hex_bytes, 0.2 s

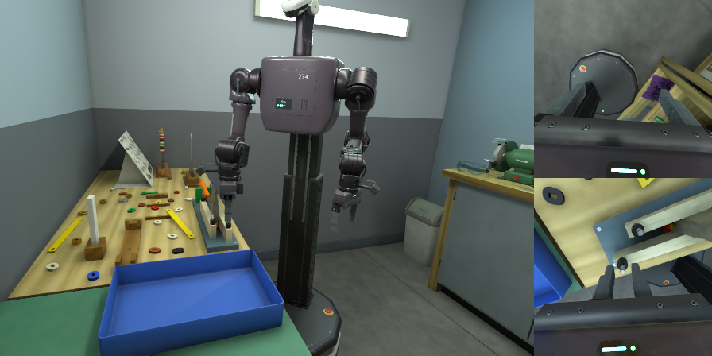R -106 367 897, 0 100 0, -6 0 100, 25. L 282 402 950, 0 100 0, -69 0 -73, 110. Base. Camera 1252, 1 26 97, 100 -5 0

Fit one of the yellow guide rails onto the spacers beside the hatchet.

80280877A800800800C07800800800800800800000800800800
